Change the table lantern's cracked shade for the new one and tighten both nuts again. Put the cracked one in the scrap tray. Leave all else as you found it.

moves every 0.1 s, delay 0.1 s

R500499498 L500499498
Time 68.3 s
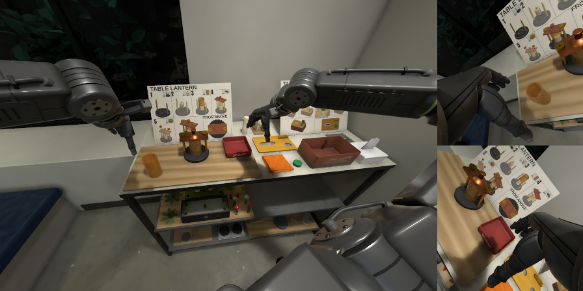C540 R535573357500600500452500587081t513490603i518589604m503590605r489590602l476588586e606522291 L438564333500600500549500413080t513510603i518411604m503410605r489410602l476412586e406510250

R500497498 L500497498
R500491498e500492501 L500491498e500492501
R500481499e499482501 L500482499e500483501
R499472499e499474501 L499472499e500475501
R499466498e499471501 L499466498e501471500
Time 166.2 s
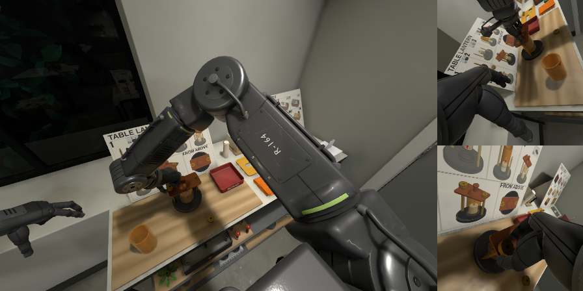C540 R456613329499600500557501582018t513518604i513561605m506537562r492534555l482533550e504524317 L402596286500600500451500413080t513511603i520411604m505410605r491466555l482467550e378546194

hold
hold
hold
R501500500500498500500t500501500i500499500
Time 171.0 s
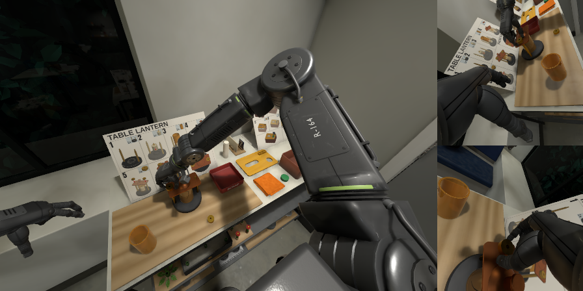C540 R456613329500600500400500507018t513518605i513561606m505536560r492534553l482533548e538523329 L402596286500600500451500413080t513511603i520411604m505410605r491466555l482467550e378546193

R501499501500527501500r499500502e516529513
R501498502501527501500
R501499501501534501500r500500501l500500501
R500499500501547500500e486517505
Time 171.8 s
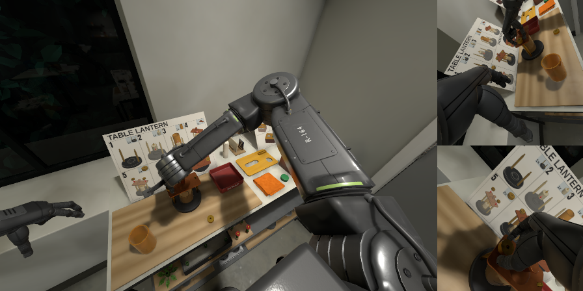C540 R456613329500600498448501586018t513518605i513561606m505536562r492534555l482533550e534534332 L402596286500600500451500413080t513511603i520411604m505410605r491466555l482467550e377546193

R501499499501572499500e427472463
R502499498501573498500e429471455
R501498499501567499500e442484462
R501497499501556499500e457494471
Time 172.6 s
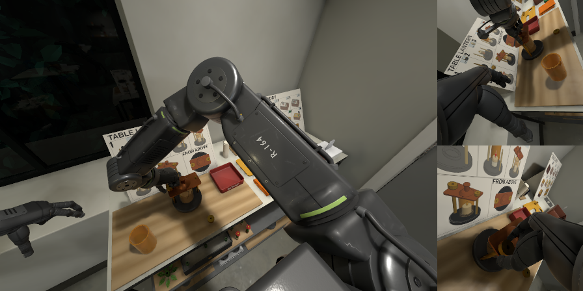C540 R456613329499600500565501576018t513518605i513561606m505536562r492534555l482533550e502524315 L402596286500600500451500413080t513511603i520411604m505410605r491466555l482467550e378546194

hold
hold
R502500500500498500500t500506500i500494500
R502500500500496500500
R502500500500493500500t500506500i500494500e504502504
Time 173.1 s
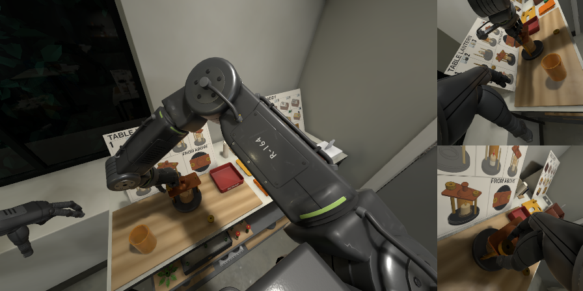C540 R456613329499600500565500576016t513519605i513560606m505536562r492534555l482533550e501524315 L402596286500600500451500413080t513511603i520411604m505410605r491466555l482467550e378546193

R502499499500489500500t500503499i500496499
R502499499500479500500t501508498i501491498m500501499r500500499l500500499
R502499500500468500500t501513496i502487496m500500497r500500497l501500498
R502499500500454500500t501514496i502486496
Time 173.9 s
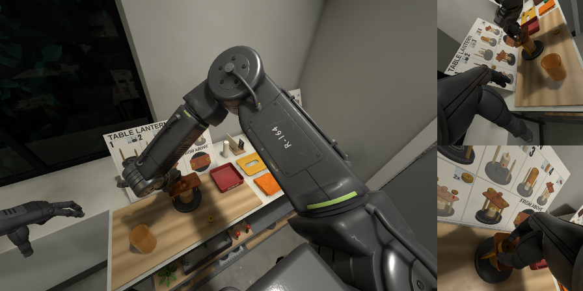C540 R456613329501600500502500600010t514523604i513556605m505536558r492534552l483533547e513522321 L402596286500600500451500413080t513511603i520411604m505410605r491466555l482467550e378546194

R502499499500433501500e567527529
R502499499500433501500m500500498r500500498l500501498e564525522
R502499500500434502500e555523515
R502499500500439502500m500501498r500501498e542517509
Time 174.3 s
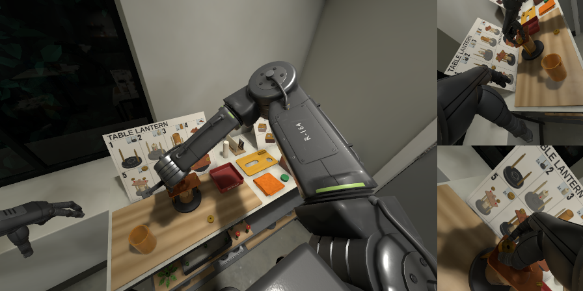C540 R456613328501600499433502574010t513523604i513556605m505536555r492534550l482533545e533529331 L402596285500600500451500413080t513511603i520411604m505410605r491466555l482467550e377546193

R502500500500445502500
R502499500500451502500e508494498
R501499501500455502500e509511503
R500499501500458502500t500511497i503484495r499501499l500501499e514537509
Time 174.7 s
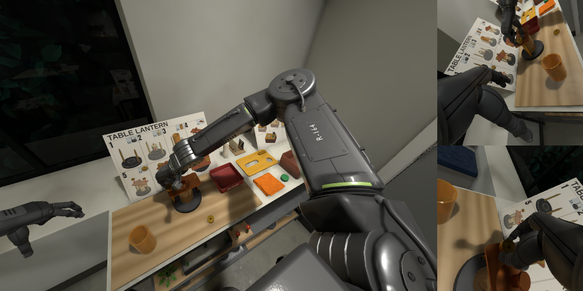C540 R456613328502600500402502518010t513524604i512557606m505537553r492535548l482534544e543531332 L402596285500600500451500413080t513511603i520411604m505410605r491466555l482467550e377546193

R500499501499459502500
R501499500499452501500
R502499500499444501500t499514496i501486496r500501499
R501499500499437501500
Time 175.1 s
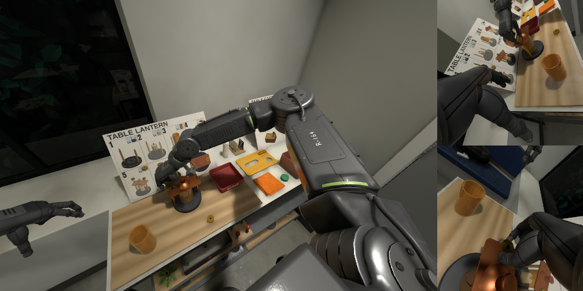C540 R456613329501600501404501471011t513523604i514556605m505537553r491535547l482535543e547543335 L402595286500600500451500413080t513511603i520411604m505410605r491466555l482467550e377546193

R501499500499434501500e460528500
R501499499499440501500
R501499499499450501500e457504496
R501499499499466500500
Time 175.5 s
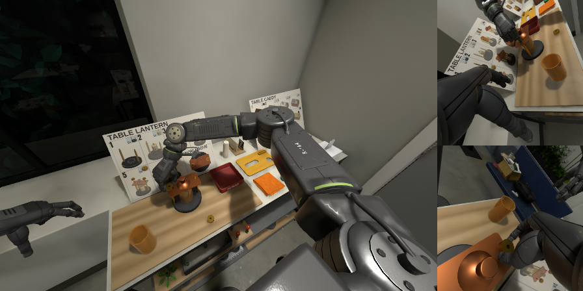C540 R456613329500600500445500416010t513524604i512556605m505537553r492536547l482535543e538555336 L402596286500600500451500413080t513511603i520411604m505410605r491466555l482467550e377546193

hold
hold
hold
Rt498509498i502489497m500501500
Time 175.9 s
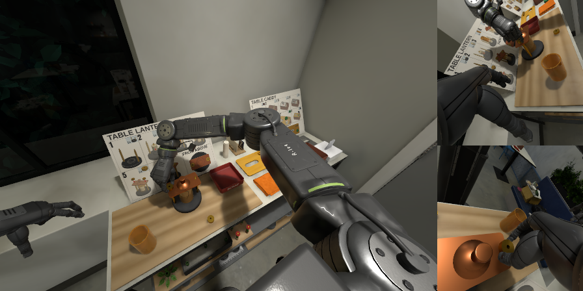C540 R456613329500600499472499404011t513523604i512556605m505537553r492536547l482535543e530555335 L402596285500600500451500413080t513511603i520411604m505410605r491466555l482467550e377546193

Rt498505499i502493498
Rm500500501r500500501l500500501
Ri501494499
R501499500500505500500t500503500i500497500
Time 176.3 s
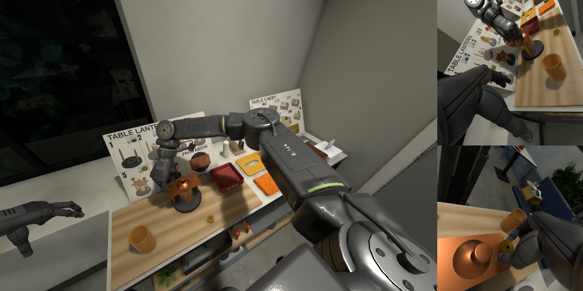C540 R456613329500600499472499404012t513522605i513556605m505538553r492536547l482535543e530555335 L402596285500600500451500413080t513511603i520411604m505410605r491466555l482467550e377546193

R501499500500513500500t501500500i499500500m500500499r500500499l500500499
R501499500501531500500t500499500i499501500e525492503
R502500500501549500500t500498500i500502500
R502500499500563501500t500498500i500502500e545475502
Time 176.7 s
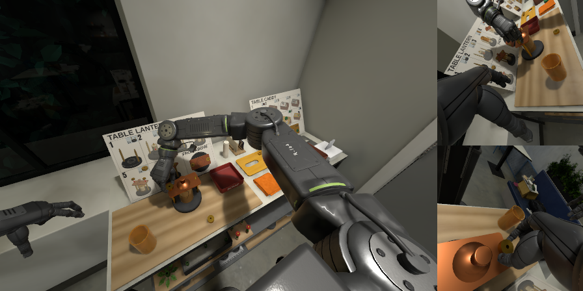C540 R456613329500600500460500408014t513521605i512558606m505538553r492536547l481535543e533554335 L402596285500600500451500413080t513511603i520411604m505410605r491466555l482467550e377546193

R502499499500568501500t500497500i500503500
R502498498499561502500m500500502r500500501l500500501
R501498498499548502500m500500505r500498503l500499503e507456493
R501498498499537502500m500498506r500498505
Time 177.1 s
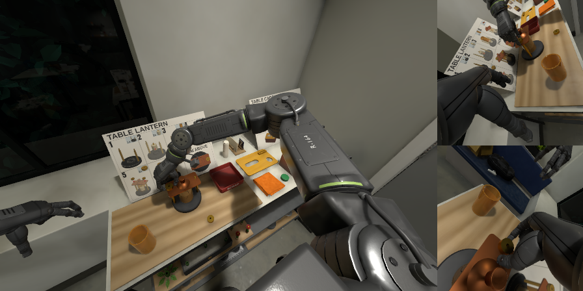C540 R456613329502600501410502456018t512518605i512561606m505538553r492536547l481535543e544544335 L402595285500600500451500413080t513511603i520411604m505410605r491466555l482467550e377546193

R500499498499532502500i500499500m500499506r500499503l501499504e478444484
R502499499499530501500m500500502r500500502e468442478
R503499498499529500500m500500502r500500502l500500502e474456481
R503499497499528500500m500500502
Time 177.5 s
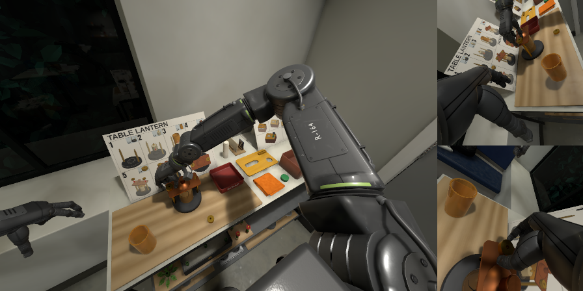C540 R455613329500600500400500495018t512518605i512561606m505536559r492534551l482533547e540527331 L402596286500600500451500413080t513511603i520411604m505410605r491466555l482467550e377546193

R502499498500528500500r500500502l500500501e512520509
R501499501500528501500m500500502r500500502l500500501
R501498503501530501500
R501498501501540501500m500501501r500500502l501500501
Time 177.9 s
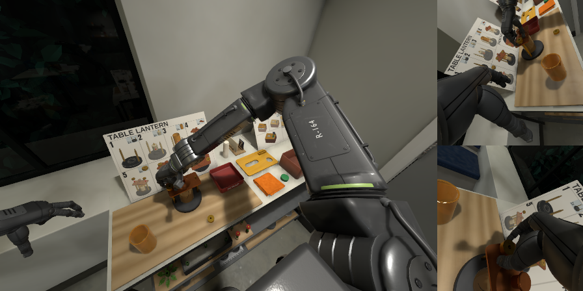C540 R456613328501600499403501526018t512518605i512561606m505536561r492534554l482533549e541527331 L402596286500600500451500413080t513511603i520411604m505410605r491466555l482467550e377546194

R500499499500553500500r500500501l501499501e481516504
R500499499500564501500e464510499
R500499499500569500500e447498491
R501499499501571500500e435483480
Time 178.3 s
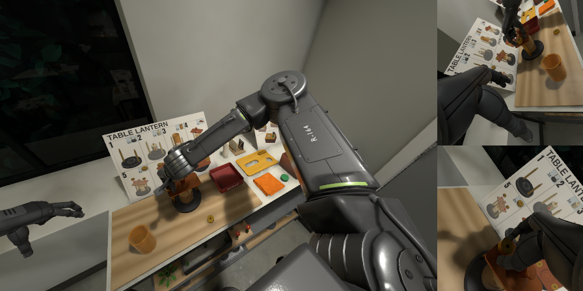C540 R456613329500600499430501571018t512518605i512561606m505537562r492534555l482533550e537533332 L402596286500600500451500413080t513511603i520411604m505410605r491466555l482467550e377546193

R501499499501572499500e427472468
R502499499501572499500e427471460
R502498499501572498500e433478458
R501497499501564499500
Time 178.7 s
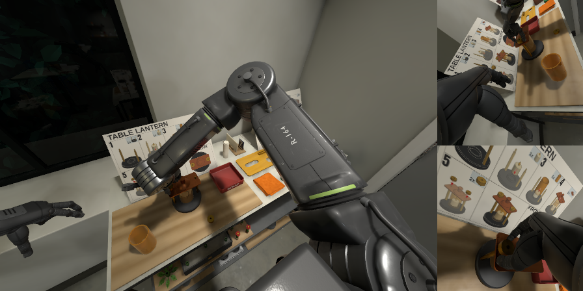C540 R456613329499600498502502600018t512518605i512561606m505537562r492534555l482532550e516527325 L402596286500600500451500413080t513511603i520411604m505410605r491466555l482467550e377546193

R501498499501553499500e462499475
R501499499500535500500
hold
Re493499494
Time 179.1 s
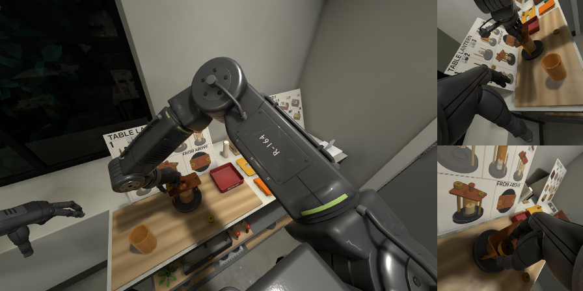C540 R456613329499600500561501579018t512518605i512561606m505537562r492534555l482532550e503524316 L402596286500600500451500413080t513511603i520411604m505410605r491466555l482467550e378546194

hold
hold
hold
hold
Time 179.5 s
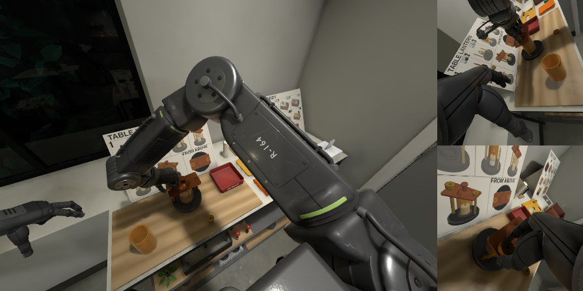C540 R456613329499600500565501576018t512518605i512561606m505537562r492534555l482532550e501524315 L402596286500600500451500413080t513511603i520411604m505410605r491466555l482467550e377546193

R502499500500498500500t500506500i500493500
R502499499500496500500
R502499499500493500500t500506499i500492499e503503504
R501499499500490500500
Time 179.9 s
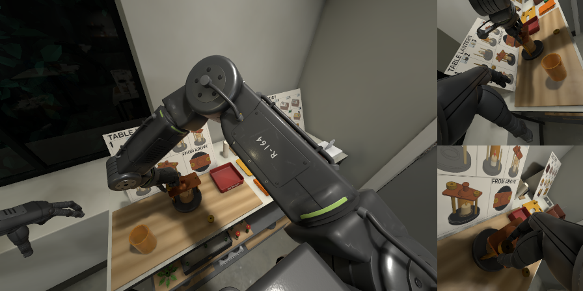C540 R456613329499600500563501577013t513521605i512557606m505537562r492534555l482532550e502523315 L402596286500600500451500413080t513511603i520411604m505410605r491466555l482467550e378546193

R501500500500480500500t500509497i502488496m500500499r500500499l500501499
R501499500500468500500t501515496i503483495m500500497r500500497l500500498
R501499500501454500500t501517495i503482494
R502499499500443500500m500500497l501500498e535494518
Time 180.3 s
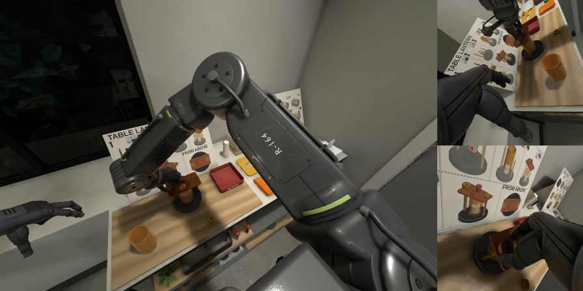C540 R456613329500600500543501590011t513522604i513555606m505537560r492534554l482533548e504523316 L402596286500600500451500413080t513511603i520411604m505410605r491466555l482467550e377546193

R502499498500436500500m500500497r500500498l501501498e552510533
R502498499500434501500r500500498e562518537
R502497499500433501500m500500497r500500498l500500498e567524535
R502497499500433501500e567525528
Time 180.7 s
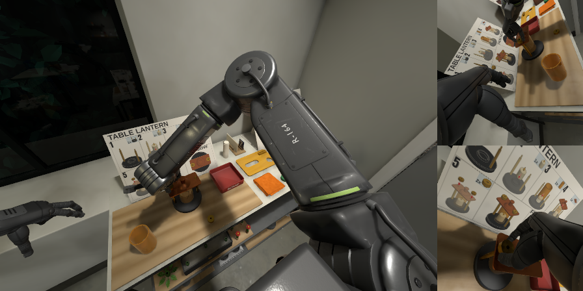C540 R456613329501600499474501597011t513522604i512555606m505537557r492534551l483534546e518523324 L402596286500600500451500413080t513511603i520411604m505410605r491466555l482467550e377546193

R502497498500433501500m500500498r500500498l500500498e563525521
R502497499500434502500m500500498r500500498e556523515
R502497499500439502500e543518509
R502498499500445502500
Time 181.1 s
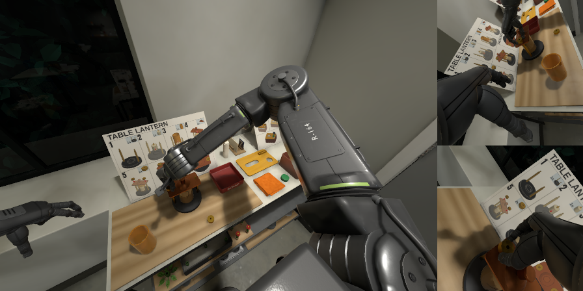C540 R456612328502600499415502553011t513523604i512556606m505537554r492534549l482533544e538530331 L402596285500600500451500413080t513511603i520411604m505410605r491466555l482467550e377546193

R502498499500451502500t501515496m500501499r500501499l500501499e509496499
R501497500500455502500e510513504
R500498501500458502500e514537509
R501498501499458501500
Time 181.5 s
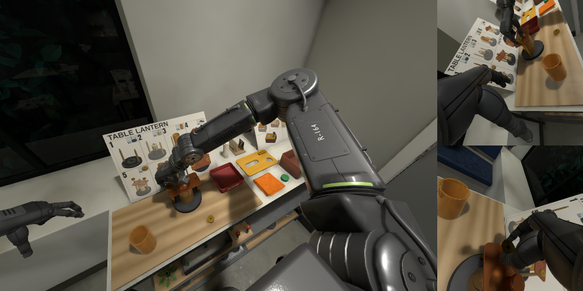C540 R456612328501600501400501500011t512523604i512556606m505538553r492535548l482534543e544532333 L402596285500600500451500413080t513511603i520411604m505410605r491466555l482467550e378546193

R502499501499451501500i503482494r499501499l500501499
R501499501499443501500
R501499500499436501500e473540503
R501499499499434501500e458527500
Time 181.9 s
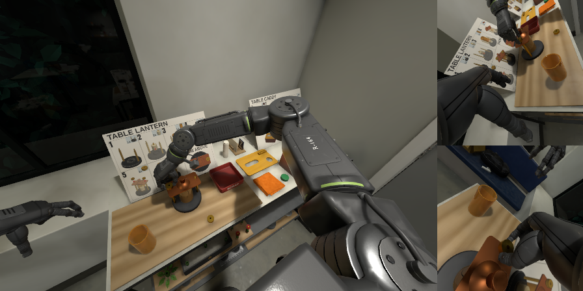C540 R456612329501600501415501447011t512523604i512556606m506538553r491535547l482535542e546548336 L402595286500600500451500413080t513511603i520411604m505410605r491466555l482467550e377546193

R501499498499440501500
R501499499499451501500e458506496
R501499499499468500500
R501499499500483500500
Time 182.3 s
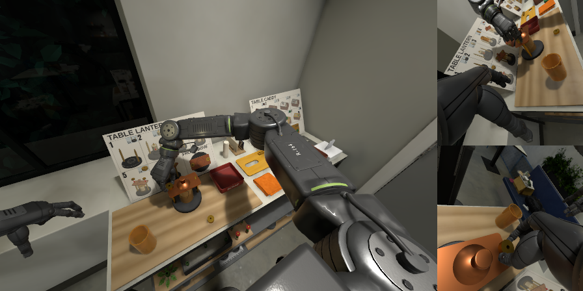C540 R456612329499600499463499407011t512523605i512555606m506538553r491535547l482535542e534555335 L402596285500600500451500413080t513511603i520411604m505410605r491466555l482467550e377546193

hold
hold
hold
hold
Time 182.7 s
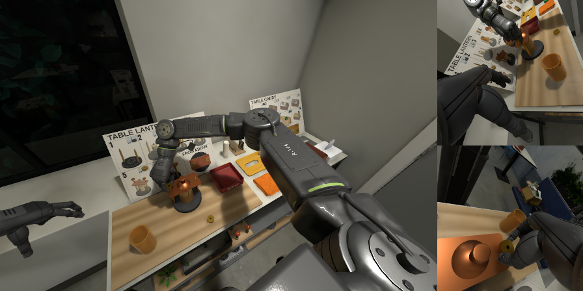C540 R456612329499600499473499404011t512523605i512555606m506538553r491535547l482535542e530555335 L402596285500600500451500413080t513511603i520411604m505410605r491466555l482467550e377546193

R502494500500501500500 L511499507t500495501i500508501m500505500
R503487499500503500500 L519499512500501500500t500490501i500513501m500511500
R507474499500506500500e512483501 L519499512t500489501i500513500m500512500
R516466500500509500500 L515499510t500488500i500511500m500512500
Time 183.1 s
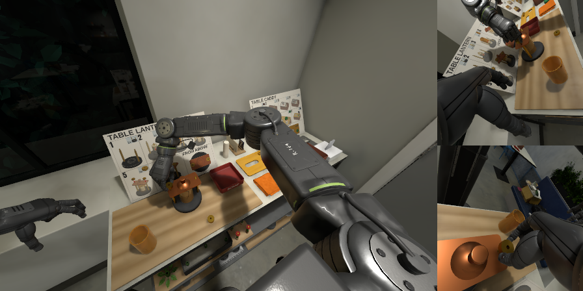C540 R456610329500600500471499404011t512523605i512555606m506538553r491535547l482535542e531554335 L405596288500600500451500413070t513503604i520422605m505418605r491466555l482467550e377545196

R537471499500512500500 L523499516t500488500i500512500m500512500
R560481497500514500500 L537499526t500488500i500505500m500512500
R578493497500515500500e586493495 L552499537t500495500i500505500m500505500e503476558
R585500497499516500500e591497487 L560499544501501500500t500496500i500503500m500505500e509473569
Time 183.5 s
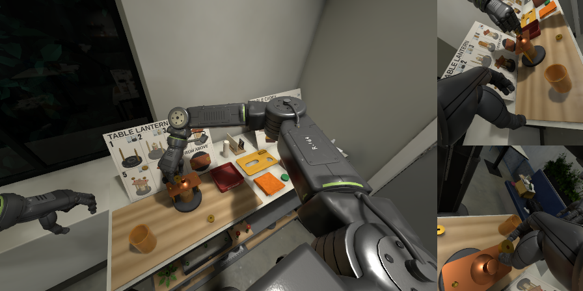C540 R468601329499600501458500409011t512523605i512555606m506538553r491535547l482535542e544548336 L413595294500600500451500413043t513489605i520433605m505433605r491466555l482467550e377542203

R583511497499518500500e589503479 L563499546t500497500
R575525496499519499500 L563500546501501500500t500494499i500503499m500504499l500500499
R554547496499519499500 L562499545t501479495i499511498m500511497r500500498l500500498
R532565497499518499500 L562499545501501500500t500497500i500502500m500502500r501500500l501500500
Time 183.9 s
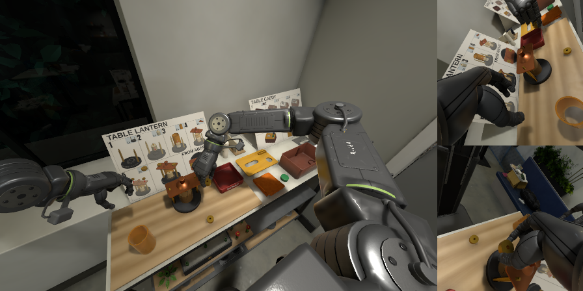C540 R493606328499600501441500419011t512523605i512555606m506538553r491535547l482535542e572548330 L432596309500600499450499414033t513484604i520438605m505438605r491466555l482467550e380533225

R515575498499516499500e511526495 L562499545t500505501i500497501m500496501r500500501e537490568
R506575498500515500500e499525500 L561501545501501499500e541493564
R502564498501512500500 L559503544e544497559
R501550498501510500500 L555507539m500499500e542504552
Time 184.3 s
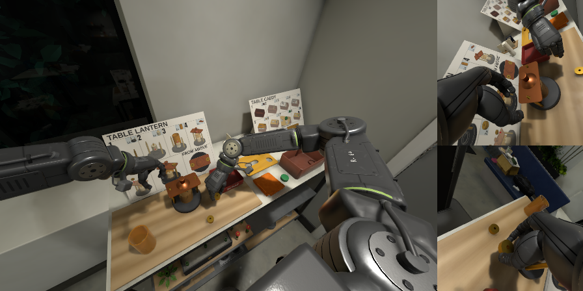C540 R499629327500600499427499432011t512523605i512555606m506538553r491535547l482535542e580557327 L452596324500600499449499414034t513483604i520437605m505437605r492466556l482467550e391530248

R500534498501507500500 L542514530501501500500e535509541
R500521498 L528518519
R499511498 L514516509
hold
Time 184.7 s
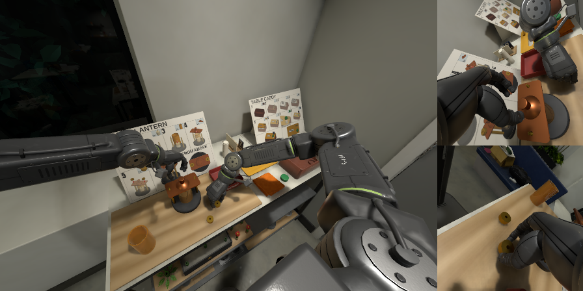C540 R499641327500600499422500437011t512523605i512555606m506538553r491535547l482535542e578562327 L465600333500600499448499415035t513484604i520437605m505436605r491466556l482467550e403531262

L501503500
hold
hold
hold
hold
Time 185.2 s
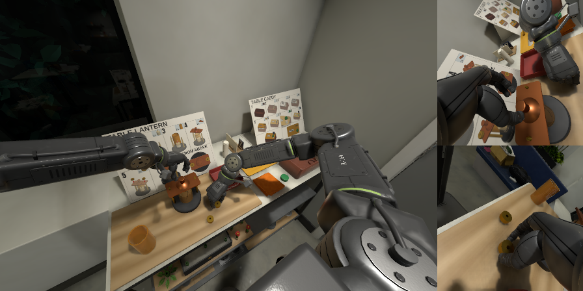C540 R499641327500600500422500437011t512522605i513555605m506538553r491535547l482535542e578562327 L466602334500600500448500415035t513485604i520437605m505436605r491466556l482467550e405532264

L498499498
L497499498
hold
hold
hold
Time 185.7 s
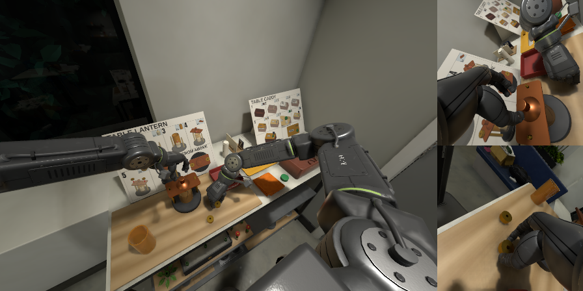C540 R499641327500600500422500437011t512522605i513555605m506538553r491535547l482535542e578562327 L466602334500600500448500415035t513485604i520437605m505436605r491466556l482467550e404532264

L500508498
L500517498501500500500
L500520498
L499518499
L500513499
